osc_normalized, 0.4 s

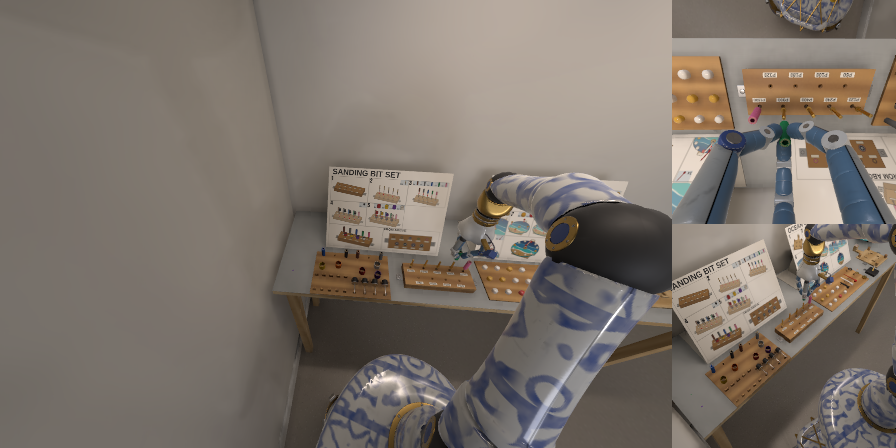R 545 -33 972, -1 1 -100, 24 97 1, 8, tips 0 -11 146, 11 6 146, -11 6 146. Base. Camera 15 180 1541, 64 25 -72, 36 -93 0

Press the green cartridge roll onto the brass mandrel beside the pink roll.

[-0.003, -0.003, -0.031, 0.000, 0.000, 0.000, 1.00, 0.000, 0.000, 0.000, 0.000, 0.000, 0.000, 0.000, 0.000, 0.000, 0.000, 0.000, 0.000]
